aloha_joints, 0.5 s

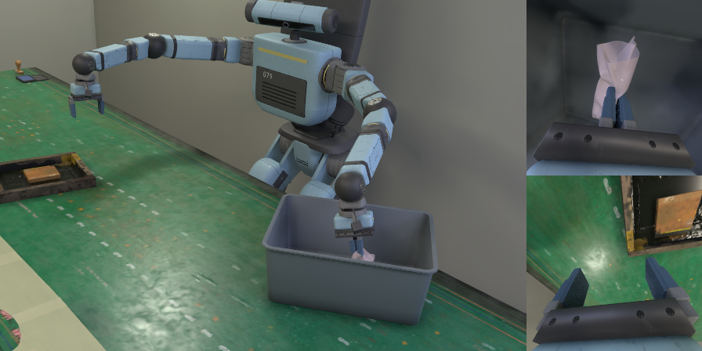R joints 96 23 -98 47 98 -90 -56, 816 -287 214, 0 0 -100, 98 -18 0, 90. L joints 93 55 -119 33 97 -69 14, 656 860 114, 3 31 -95, 57 -79 -24, 3. Torso joints 286. Camera 1737 1651 896, -62 -67 -40, -74 67 5
[1.626, 0.964, -2.077, 0.570, 1.693, -1.198, 0.241, 0.03, 1.669, 0.402, -1.704, 0.825, 1.702, -1.562, -0.972, 0.95, 0.286]

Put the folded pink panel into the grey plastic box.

[1.602, 0.946, -2.070, 0.564, 1.694, -1.189, 0.258, 0.00, 1.668, 0.399, -1.704, 0.821, 1.702, -1.563, -0.974, 0.95, 0.286]
